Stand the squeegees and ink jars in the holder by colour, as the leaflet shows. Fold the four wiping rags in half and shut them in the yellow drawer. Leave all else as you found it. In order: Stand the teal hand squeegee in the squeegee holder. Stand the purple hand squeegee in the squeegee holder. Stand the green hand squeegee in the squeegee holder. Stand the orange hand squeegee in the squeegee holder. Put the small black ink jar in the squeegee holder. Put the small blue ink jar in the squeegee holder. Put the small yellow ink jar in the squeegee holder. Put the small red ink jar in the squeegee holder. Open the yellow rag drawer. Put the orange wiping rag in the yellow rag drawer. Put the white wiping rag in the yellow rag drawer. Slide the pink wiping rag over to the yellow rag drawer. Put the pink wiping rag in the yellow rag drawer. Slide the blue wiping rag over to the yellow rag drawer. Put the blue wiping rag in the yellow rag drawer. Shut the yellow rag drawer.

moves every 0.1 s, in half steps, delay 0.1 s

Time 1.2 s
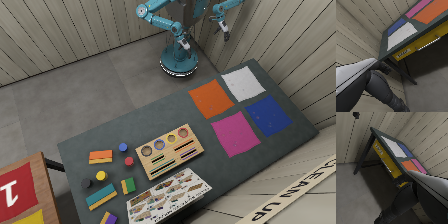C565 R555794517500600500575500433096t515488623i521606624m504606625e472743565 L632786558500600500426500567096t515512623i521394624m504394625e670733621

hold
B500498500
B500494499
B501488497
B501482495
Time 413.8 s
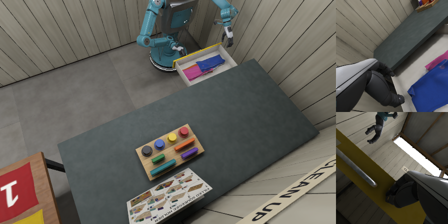C565 R559825532549558434534418454000t515541624i521551625m504547624e470789540 L639783538504600493452508587057t515489624i521417625m504417626e659771618

R509504480
R512504476498500500500
R516504471498500500500
R517504467
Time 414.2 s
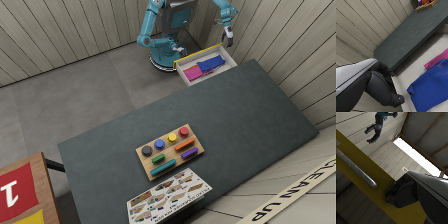C565 R561825529549556434534417455000t515540624i521550625m504546623e471788539 L639783538504600493452508587057t515489624i521417625m504417626e659771618

R520504462500500498500
R522504460
R521504458e516490487
R521502458498500500500t500504499i500500499e518488487
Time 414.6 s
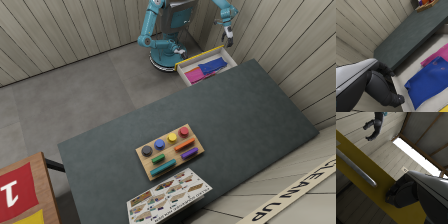C565 R564826523550555434533417456000t515540624i521550625m504546623e472788538 L639783538504600493452508587057t515489624i521417625m504417626e659771618

R521502458i500500499
R521502458i501500500
R523502458500500500500i500500501
R524502460500500498500
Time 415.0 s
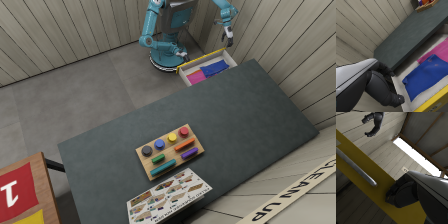C565 R568826516550555433533416457000t515540624i521550624m504546623e475786536 L639783538504600493452508587057t515489624i521417625m504417626e659771618

R522502460
R522502460t500504499
R521502458i500501500e520492489
R521502458498500500500t500504499e522492488
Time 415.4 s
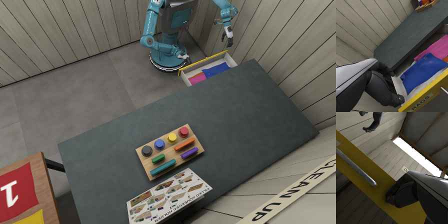C565 R572826509551554433532416457000t515540624i521550625m504546624e478786535 L639783538504600493452508587057t515489624i521417625m504417626e659771618

R522502460e521494492
R522502460500500498500e519496495
R522502460
R523502458
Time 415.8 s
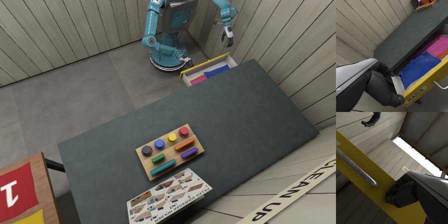C565 R576826502551553432532415458000t515540624i521550625m504547624e481784534 L639783538504600493452508587057t515489624i521417625m504417626e659771618

R523502458498500500500t500503498
R522502460
R522500460
R522500460500500498500
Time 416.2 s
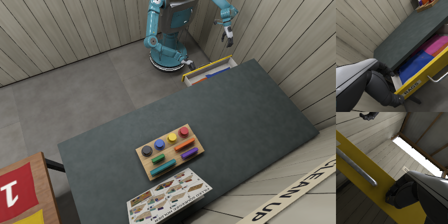C565 R580826495551552432532414459000t515540624i521550624m504546623e485784533 L639783538504600493452508587057t515489624i521417625m504417626e659771618

R524502460e528496495
R524502460e530494495
R522500460498500500500e528496495
R522500462
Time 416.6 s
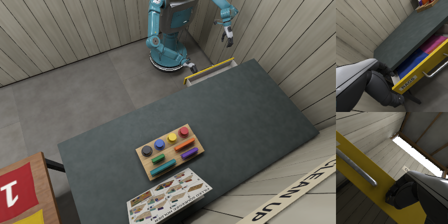C565 R583826488552551431531414459000t515539624i521549624m504546623e490784532 L639783538504600493452508587057t515489624i521417625m504417626e659771618

R522500460
R522500460500500498500i501502500
R522500462i501502501
R521500466
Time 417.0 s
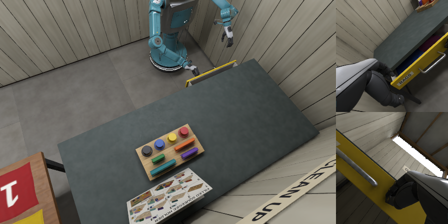C565 R587826481552550431530413460000t515539624i521549624m504546623e494784532 L639783538504600493452508587057t515489624i521417625m504417626e659772618

R519500468t500503499
R516500473i500503501
R516500475
R516500475
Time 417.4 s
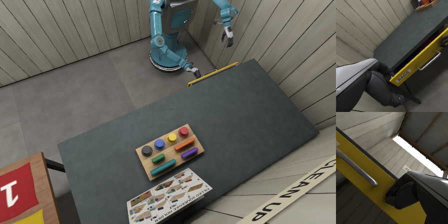C565 R590826476552550431530413460000t515539624i521549624m504546623e498784533 L639783538504600493452508587057t515489624i521417625m504417626e659772618

R514500475
R513500478
R513500480
R511500482
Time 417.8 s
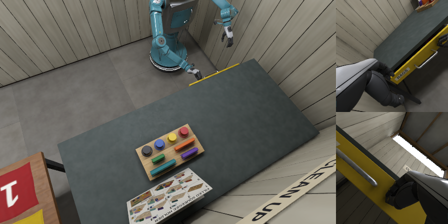C565 R592826473552550431530413460000t515539624i521549624m504546623e502784533 L639783538504600493452508587057t515489624i521417625m504417626e659772618

hold
hold
R505500493
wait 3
R505500493
R507500491
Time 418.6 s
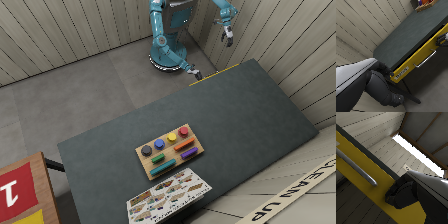C565 R593826471552550431530413460000t515539624i521549624m504546623e503784533 L639783538504600493452508587057t515489624i521417625m504417626e659772618

R508500489t500503499
R508500489
R508500489
R506500489
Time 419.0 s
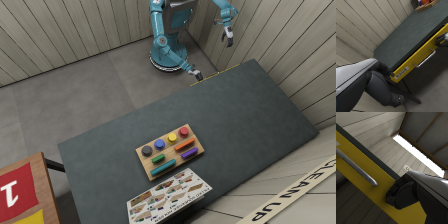C565 R593826470552550431530413460000t515539624i521549624m504546623e504784534 L639783538504600493452508587057t515489624i521417625m504417626e659772618

R506500489
R506500489e514492500
R508500489
R508500489
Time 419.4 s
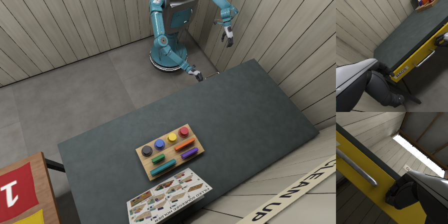C565 R594826469552550431530413460000t515539624i521549624m504546623e505784534 L639783538504600493452508587057t515489624i521417625m504417626e659771618

R508500489
R506500489
R506500489
R506500489
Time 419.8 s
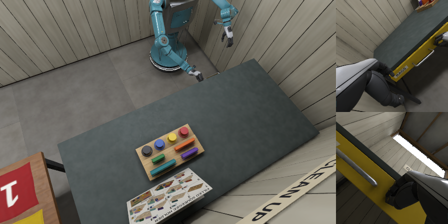C565 R594826468552550431530413460000t515539624i521549624m504546623e507784534 L639783538504600493452508587057t515489624i521417625m504417626e659771618

R508500489
R508500489
R506500489
R506500489
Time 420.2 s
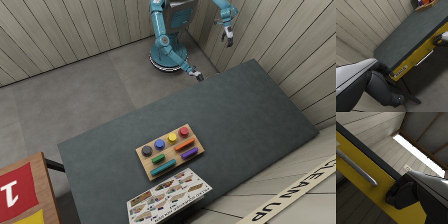C565 R595826467552550431530413460000t515539624i521549624m504546623e508784534 L639783538504600493452508587057t515489624i521417625m504417626e659771618

R506500489
R506500489
R506500489
R508500489
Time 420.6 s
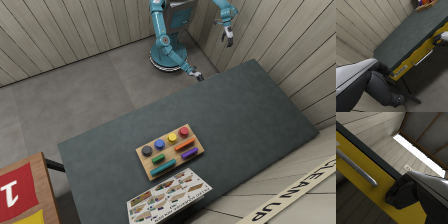C565 R596826466552550431530413460000t515539624i521549624m504546623e509784534 L639783538504600493452508587057t515489624i521417625m504417626e659771618

R506500489
R506500489
R506500489
R506500489i501504501
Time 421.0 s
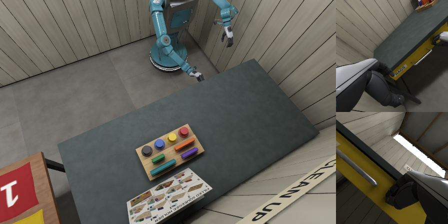C565 R596826465552550431530413460000t515539624i521549624m504546623e511784535 L639783538504600493452508587057t515489624i521417625m504417626e659771618

R506500489
R508500487t500503499
R508500487
R500502498
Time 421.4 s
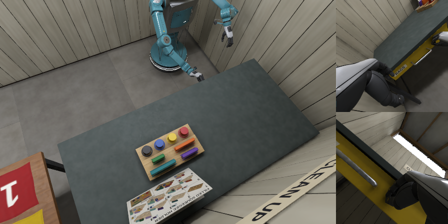C565 R596826464552550430530413461000t515538624i521548623m505544622e512784535 L639783538504600493452509587057t515489624i521417625m504417626e659771618

R500502500t500503499
hold
hold
Ri500502501
hold
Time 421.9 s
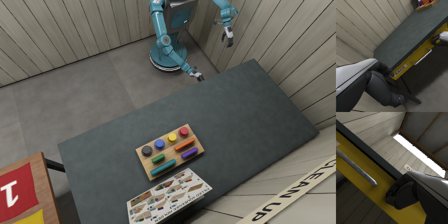C565 R596826465552550431530413460000t515539623i521550624m504546623e511784535 L639783538504600493452508587058t515489624i521417625m504417626e659771618

Lt500502500i500498500m501498500
R502498498t499501499i500504501m500505501
R500498502t499497500i501507502m500508502 Lt500503500i500497500m500497500
R495498509t499495501i501508502m500510502 Lt500503500i500497500m500497500
R491498518t499494501i500509501m500511502 Lt500503500
R486500525t500493501i500509501m500511501 Lt500504500i500496500m500496500
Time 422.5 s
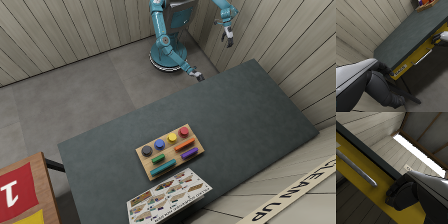C565 R596826466552550431530413460004t514536624i522556626m504554625e510784534 L639783538504600493452508587064t515492624i522414625m504414626e659771618

R484498529t500497500i499504500m500505500 Lm500497500
R482494529502500502500t501493500i500507500m500507500 Lt500504500i500496500m500496500
R482492529505500503500t501497500i500502500m500502500
R481490530507500505500t501492500i500507500m500507500 Lt500505500i499496500m500496500
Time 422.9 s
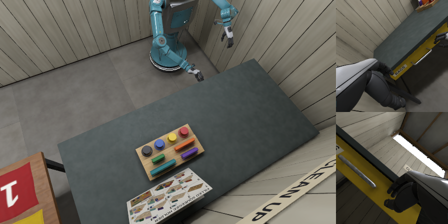C565 R592825472551551431531414459019t514530624i522564626m504563625e502783533 L639783538504600493452508587072t515496625i522410625m504410626e659771618

R481488532507500505500t500497500i500502500m500503500e464484488 Lt500503500
R481486532507500505500t500493500i499507499m500508500e466482489 Lt500505500i500495500m500495500
R481486530507500505500t500499500i500502499m500502500e468486491 Li500497500
R481488530507500505500t500494500i500507500m500507500e468488493 Lt500505500i500496500m500495500
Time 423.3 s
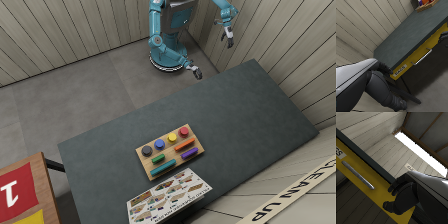C565 R588823479549556434534417455030t515524624i521569625m504569625e494780531 L639783538504600493452508587081t515501625i521405625m504405626e659771618

R481488532507502505500t500497500i500503500m500503500e471488495 Li500497500
R481486532507502503500t500492500i500508500m500508500e471488497 Lt500504500i500496500m500496500
R481486532505500503500t501497500i500502500m500502500e473488496 Lt500503500i500497500m500497500
R481486530505500505500t501493500i500507500m500507500 Lt500503500i500496500m500496500
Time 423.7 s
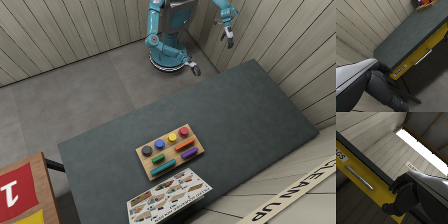C565 R583820486547561436536421450042t515519624i521576625m504575625e487778529 L639783538504600493452508587091t515506624i521400625m504401626e659771618

R481488530507500505500t500497500i500502500m500502500 Lt500503500m500496500
R479488530507502505500t500492500i500507500m500507500 Lt500503499i500497499m500496499
R479488532507502505500t500498500i500502500m500502500 Lt500503499
R481486532507502505500t500493500i500507500m500507500 Lt500502499i500498499m500497500
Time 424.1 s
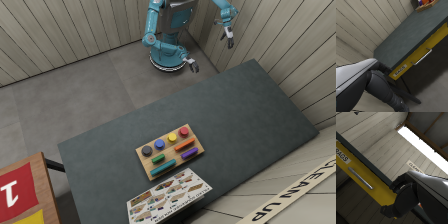C565 R579817493544566439538425447053t515513624i521581625m504581625e482776529 L639783538504600493452508587096t515510624i521397625m504396625e659772618

R482486529507500505500t500490500i500510500m500510500
R484488525505500505500t500485500i500515500m500515500e486486498
R485492521505500503500t500483500i500514501m500517500e489488498 Lt500501500
R490494516t500484499i500515499m500516500
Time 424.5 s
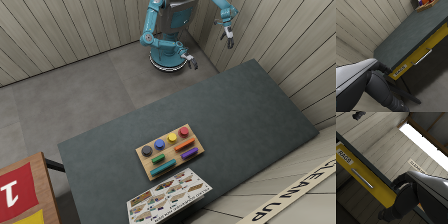C565 R575815499541570441540428443078t515501624i521594626m504593626e477773529 L639783538504600493452508587096t515512623i521399626m504393625e659771618

R495498509502500502500
R498498502
hold
hold
